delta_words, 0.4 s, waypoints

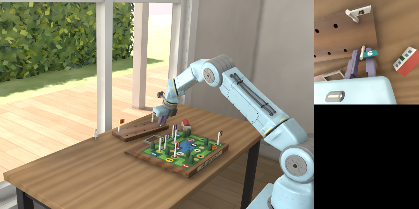R 58 582 1524, -24 94 25, 74 0 67, 18. Base. Camera 1407, 2 31 95, 100 -5 0

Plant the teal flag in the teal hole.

R left 4 down 6 near 2 tipaway 0 B500500500
